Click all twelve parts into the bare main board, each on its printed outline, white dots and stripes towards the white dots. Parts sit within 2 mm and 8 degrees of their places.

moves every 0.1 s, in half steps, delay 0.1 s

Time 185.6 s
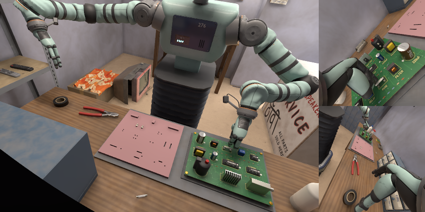C539 R401580411500600500566500425080t513490603i518589604m503590605e417548490 L580616346500600500533500595000t518463567i515461604m506463563e658573394

L501504502
L501508502
L501514502
L501518502
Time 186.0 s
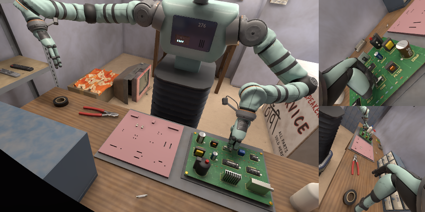C539 R401580411500600500566500425080t513490603i518589604m503590605e417548490 L580618346500600500533500595000t518463567i515461604m506463563e658574395

L502520504
L504522503i500498501
L504522503
hold
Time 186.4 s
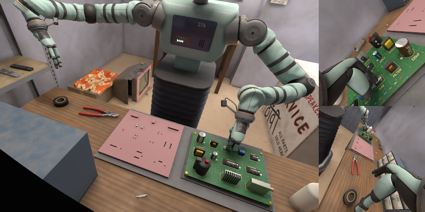C539 R401580412500600500566500425080t513490603i518589604m503590605e417548490 L580619345500600499533501595000t518463567i515462604m506463563e657575396

Li499496501
L505512506i499495502
L505504506
L504498507i499496501
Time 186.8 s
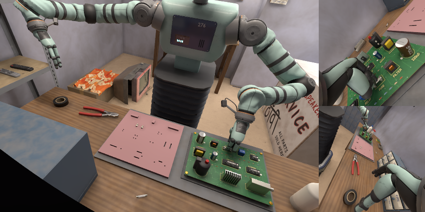C539 R401580411500600500566500425080t513490603i518589604m503590605e417548489 L580619345500600500533500595000t518463567i514460605m506463563e657574395

L503494505
Li499497501
Li500499500
L503498501i500501500
hold
